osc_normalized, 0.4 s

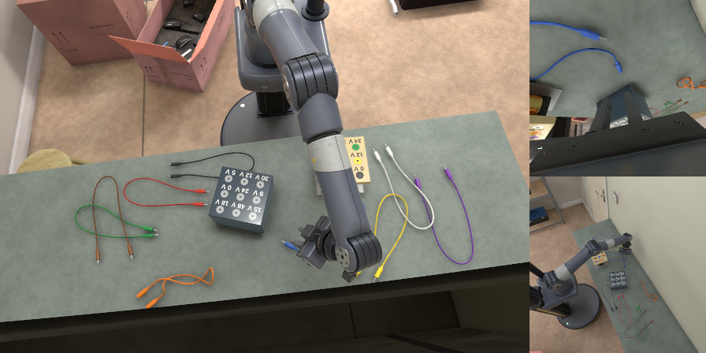R 645 16 108, -34 -44 -83, 77 -64 3, 26. Base. Camera 811 -22 968, -36 -4 -93, 9 99 -8

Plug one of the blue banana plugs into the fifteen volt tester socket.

[0.061, -0.024, -0.342, -0.084, 0.123, 0.135, 0.53, 0.000, 0.000, 0.000]
